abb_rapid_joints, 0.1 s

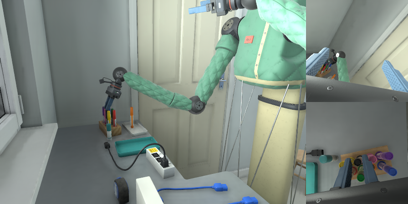R joints 30 -6 16 91 -4 -94 157, 905 -314 160, 43 6 -90, 14 -99 0, 22. L joints 49 51 -31 144 61 -43 -132, 579 78 659, 52 -85 -7, -78 -51 36, 110. Torso joints 836. Camera 1083 837 503, -36 -89 -26, -93 38 0
T_ROB_R: MoveAbsJ [29.6,-6.3,16.3,90.9,-3.5,-93.6,157.0], vmax, fine, tool0;
T_ROB_R: g_MoveTo 22.0;
T_ROB_L: MoveAbsJ [48.7,51.3,-30.6,143.9,60.9,-43.3,-132.2], vmax, fine, tool0;
T_ROB_L: g_MoveTo 110.0;
Set_torso [836.4];

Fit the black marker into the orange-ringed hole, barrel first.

T_ROB_R: MoveAbsJ [28.8,-6.3,16.4,90.0,-3.3,-91.8,156.8], vmax, fine, tool0;
